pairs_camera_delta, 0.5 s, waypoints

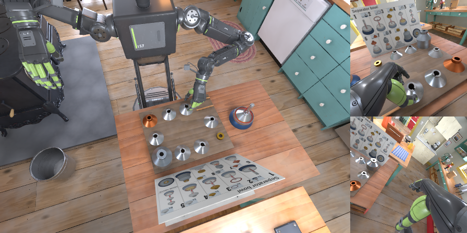R -396 -154 565, -1 44 90, 19 88 -43, 96, tips 15 -12 123, 21 106 124, 4 106 125, -13 107 122, -28 104 102. L 67 -66 890, -46 47 75, -20 -88 43, 32, tips 15 -14 124, 15 -79 125, 7 -44 74, -10 -40 66, -21 -40 59. Base. Camera 827, 1 -44 -90

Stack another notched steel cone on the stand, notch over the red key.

R: position x=+0 y=+0 z=+0 | L: position x=+2 y=+0 z=+0 grip=+1 thumb thumb_x=+0 thumb_y=+0 thumb_z=+0 middle middle_x=+0 middle_y=+0 middle_z=+0 ring ring_x=+0 ring_y=+0 ring_z=+0 little little_x=+0 little_y=+0 little_z=+0 | base forward=+0 left=+0 turn_left=+0.0
